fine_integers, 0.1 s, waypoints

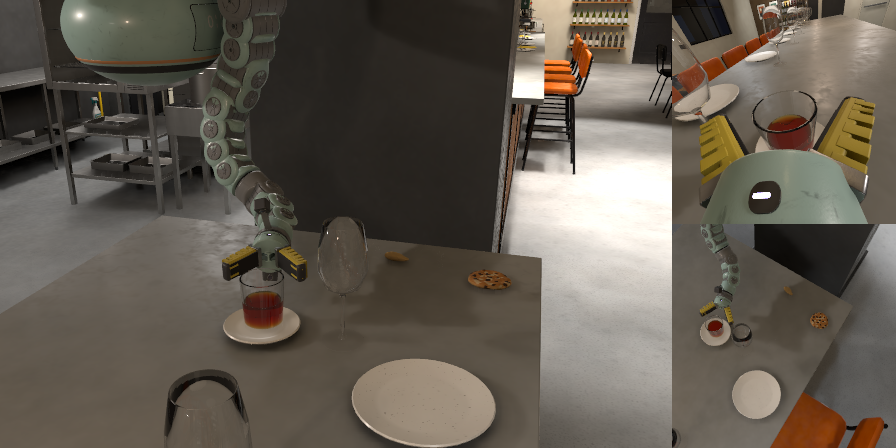R 383 -316 98, 24 -97 -8, -97 -24 -1, 87. Camera 796 -1224 565, -28 89 -35, 96 30 0
38326,-31590,9800,14533,-11401,13454,8687

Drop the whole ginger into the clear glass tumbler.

39000,-29846,12100,15155,-11459,13410,8602
